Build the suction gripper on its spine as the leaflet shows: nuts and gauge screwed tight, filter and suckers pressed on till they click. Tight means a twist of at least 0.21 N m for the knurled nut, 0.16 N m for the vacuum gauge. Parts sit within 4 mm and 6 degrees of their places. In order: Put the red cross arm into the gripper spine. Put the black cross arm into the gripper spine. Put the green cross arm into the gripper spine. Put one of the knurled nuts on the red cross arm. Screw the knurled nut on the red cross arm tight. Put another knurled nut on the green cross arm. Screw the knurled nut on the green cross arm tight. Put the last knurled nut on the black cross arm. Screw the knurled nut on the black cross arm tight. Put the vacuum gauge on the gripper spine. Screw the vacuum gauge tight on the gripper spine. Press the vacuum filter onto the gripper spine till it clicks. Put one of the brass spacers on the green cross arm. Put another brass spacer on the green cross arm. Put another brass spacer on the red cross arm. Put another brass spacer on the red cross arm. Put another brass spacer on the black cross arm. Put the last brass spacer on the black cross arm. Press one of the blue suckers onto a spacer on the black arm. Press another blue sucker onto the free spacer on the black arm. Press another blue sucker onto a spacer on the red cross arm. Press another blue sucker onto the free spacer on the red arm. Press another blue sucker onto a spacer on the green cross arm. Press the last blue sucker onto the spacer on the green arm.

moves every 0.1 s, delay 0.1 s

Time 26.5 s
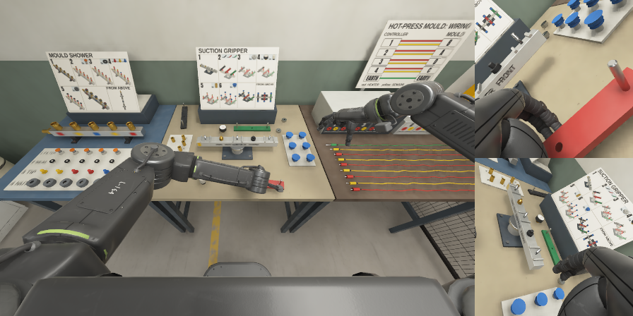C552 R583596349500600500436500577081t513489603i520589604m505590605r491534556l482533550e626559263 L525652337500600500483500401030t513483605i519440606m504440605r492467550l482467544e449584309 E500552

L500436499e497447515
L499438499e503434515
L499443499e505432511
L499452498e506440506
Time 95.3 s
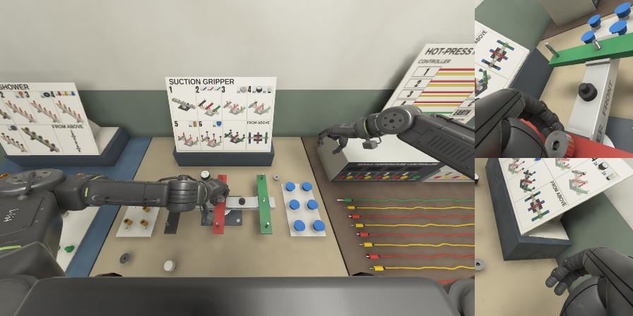C552 R584610348500600500436500577040t513513605i520565606m505565605r491534555l482533550e627560262 L487636310501600499441500420027t512480605i520441605m505441605r492466555l482467549e397582288 E500552

L499500499501554501500t502485496r500500497
L499499500501565500500i500506499m500505499l500500498
L499498500501566499500t501486497i500507499m500506499r500500498
L500498502501562499500t502485496m500508498r500500498l500500498
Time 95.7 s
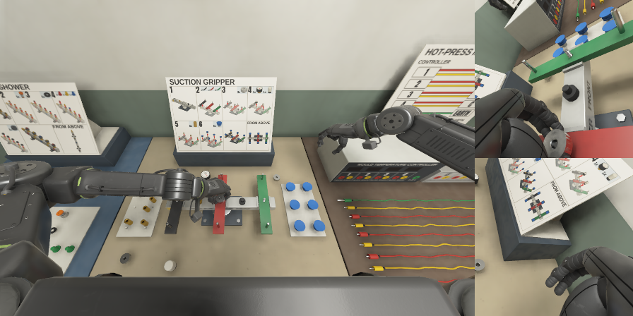C552 R584611348500600500436500577040t513513605i520565606m505565605r491534555l482533550e627560262 L487637309499600500411499455023t512477604i520442605m505441604r492466552l482466547e394573290 E500552

L500498502501560499500t502486496r500500498
L500498502500562500500t501488497i499505499m500505499r500500498l500499498
L501498500499566499500t499490498i499505499m500504499r500500498
L501498499499569499500t498492498i499504499m500503499r500499498l500499498e539512526
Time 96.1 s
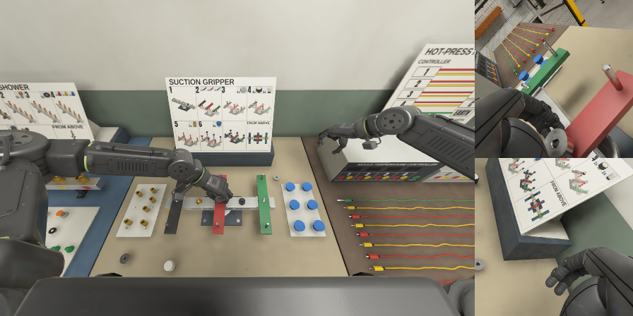C552 R584611348500600500436500577040t513513605i520565606m505565605r491534555l482533550e627560262 L486636310499600501403498524023t514477604i521441605m505442605r492466550l482466545e400562298 E500552

L501498499499557499500t498495498i499503499m500502499r500500499l500500499
L500499499499517499500t500499500i500501500m500501500r500500501l500500501
L500499498499475500500t500501500i500499500m500499500e486497491
L499499498500446500500t500501500i500499500
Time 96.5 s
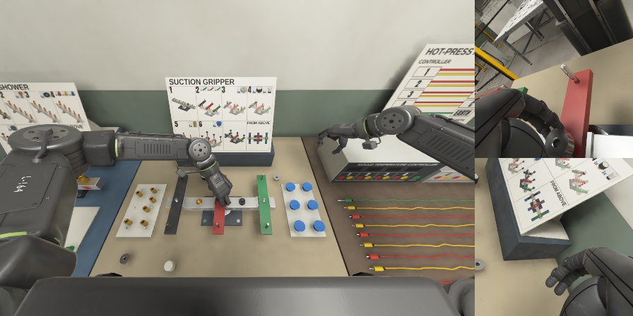C552 R584611348500600499436500577040t513513605i520565606m505565605r491534555l482533550e627560262 L486636310501600501435500576024t514478604i521440605m505441605r492466549l482466544e410565303 E500552

L498499498500435500500t500501500i500498500m500498500
L498499497500436499500t501502500i500498500m500497500e473489480
L500499496499439498500i500498500e475511476
L501499496499439498500m500499500e477535471
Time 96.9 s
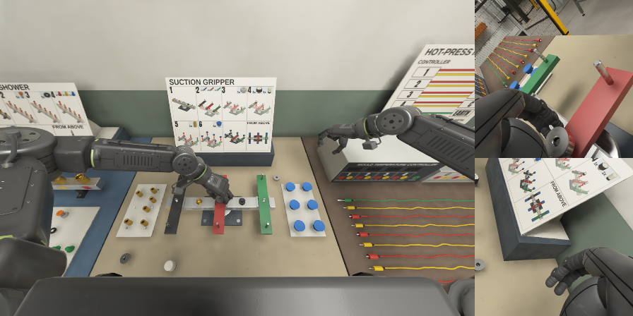C552 R584611348500600500436500577040t513513605i520565606m505565605r491534555l482533550e627560262 L486637311498600501402498521029t514479605i521438606m505439605r492466550l482465545e400561298 E500552

L501499498500435498500t498498500i499503500m501501501r500500506l501502505
L500498500501431499500i499506500m501504500
L500497502503430499500m500505500
L500497502503446498500t500496499i500502499m500502499
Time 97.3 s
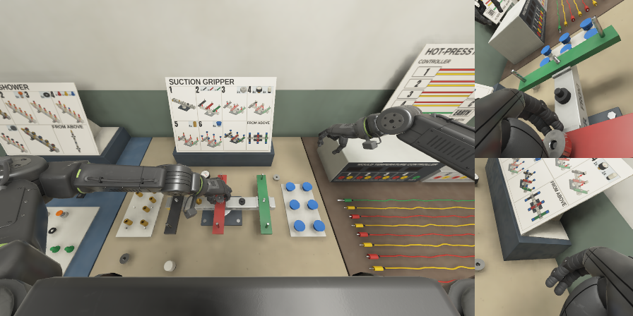C552 R584611348500600500436500577040t513513605i520565606m505565605r491534555l482533550e627560262 L486637309499600498412498452027t513479605i520440606m505439606r492466554l482467548e394574289 E500552

Lt501490498i499504499m500505499r500500498l500499499
L499499501502505499500t502485496i499505498m500505498l500500498e497494500
L499500500501536501500
L499500500500557501500i500505499m500504498r500500498l501500498
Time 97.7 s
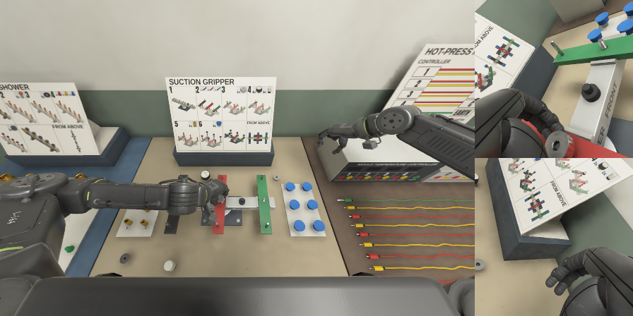C552 R584611348500600500436500577040t513513605i520565606m505565605r491534555l482533550e627560262 L487636310501600500440500420024t511479605i520442605m505442605r492466554l482467549e397583287 E500552

L499499500500566500500m500504499r500500498l501500498
L500499500500566499500i499506499m500505499r500500498e510446526
L499498502501562499500m500506499r500500498l500500498
L500498502501559499500
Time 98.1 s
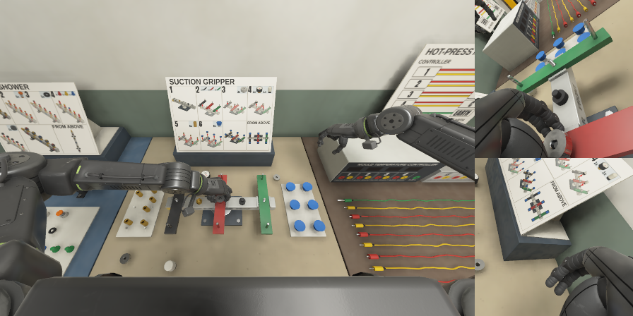C552 R584611348500600500436500577040t513513605i520565606m505565605r491534555l482533550e627560262 L487636309499600499403499477023t512477604i520442605m505441605r492466552l483467546e395568292 E500552

L500498501501562499500r500500498l500500498
L501498500500567499500t499489497r500500498l500499498e533510524
L501498499499570499500m500505499r500500498
L501498499499550499500t499494499i500504499m500503499r500500499l500499500
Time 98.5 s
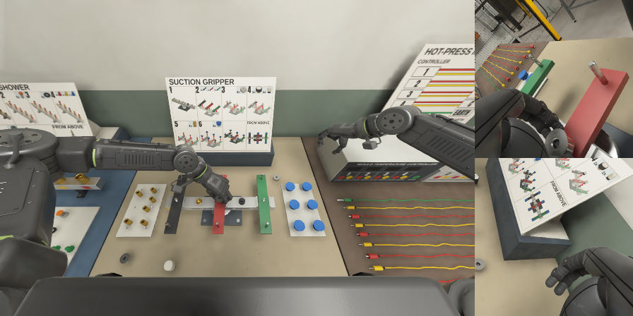C552 R584611348500600500436500577040t513513605i520565606m505565605r491534555l482533550e627560262 L486636311499600502411499546023t515477604i520441605m505442605r492466549l482467544e403563300 E500552

L500499499499508500500t500499500i500501500m500501500r500500501l500501501e507503504
L500499499499467500500t500501500i500499500m500499500l500501501
L499499498500442501500t499501500i499498500m500498500e468487480
L498499498500435500500t500501500i499498500m500497500
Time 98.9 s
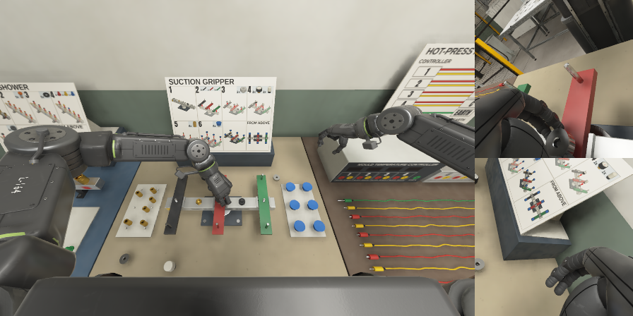C552 R584611347500600499436500577040t513513605i520565606m505565605r491534555l482533550e627560262 L486636310500600501426500567025t515479605i521440605m505441605r492466549l482467544e407565302 E500552

L499499497500436499500t500502500i500498500m500497500e473490480
L500499496499439498500e474517474
L501499496499438498500m500500499e477539470
L500499498500435498500t498498500i500503500m501503500r499500506l500500506
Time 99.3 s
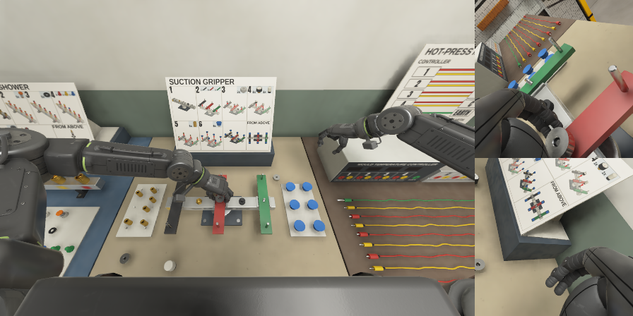C552 R584611348500600500436500577040t513513605i520565606m505565605r491534555l482533550e627560262 L486636310498600500400498501030t514480605i520438605m505438605r492466550l482467544e398562296 E500552

L500498501502431499500i500505500m501504500
L500498503503432498500i500505500m500504501
L500497503503450498500t500497499i500501499m500501499l500500501
L499498502503475498500t501492498i499502499m499503498r500500498l500500499
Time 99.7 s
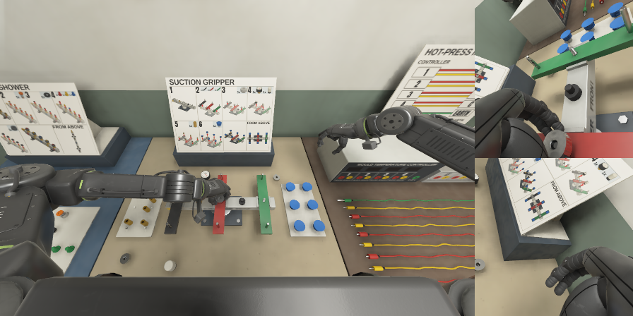C552 R584611348500600500436500577040t513513605i520565606m505565605r491534555l482533550e627560262 L487637310499600498426498433026t512479605i520441606m506440606r491466555l482467550e395579288 E500552

L499499500502511500500t502486497i499504499m500504498l501500498e495491500
L499500499501541501500t502484496i499505499m500505499r500500497
L499500499500560501500t502484496i499506499l501499498
L499499500500567500500i499508498m500506498r500500498l501500498
